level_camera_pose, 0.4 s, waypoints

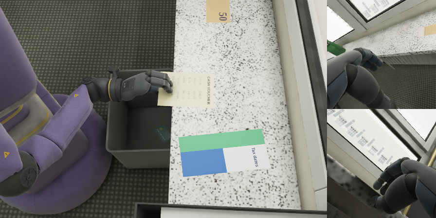R -24 681 370, 85 52 -4, 52 -85 -3, 12, tips 17 22 106, 26 49 107, 7 49 107. L -201 471 724, 0 100 0, -74 0 -67, 83, tips 17 11 104, 26 -92 107, 7 -92 107. Camera 1417, -4 91 41, 100 4 0
R494670343585552496552415497012t500500500i500500500m500500500 L450618431500600500426500433083t500500500i500500500m500500500

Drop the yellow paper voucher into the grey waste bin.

R494670343585552496552415497000t500509499i500494499m500495500
